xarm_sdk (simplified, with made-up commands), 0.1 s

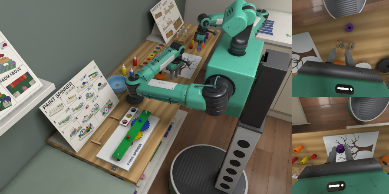R 325 -454 125, 0 0 -100, -9 100 0, 27. L 387 -134 75, 0 0 -100, 36 93 0, 30. Base. Camera 0 1052 1050, 33 -66 -68, -90 -44 0
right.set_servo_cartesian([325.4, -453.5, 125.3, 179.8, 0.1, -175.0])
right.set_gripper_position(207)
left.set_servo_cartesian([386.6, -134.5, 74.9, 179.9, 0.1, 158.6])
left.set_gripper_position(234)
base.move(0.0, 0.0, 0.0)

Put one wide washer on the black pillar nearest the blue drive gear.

right.set_gripper_position(0)
left.set_servo_cartesian([386.6, -134.1, 69.5, 179.9, 0.1, 158.6])
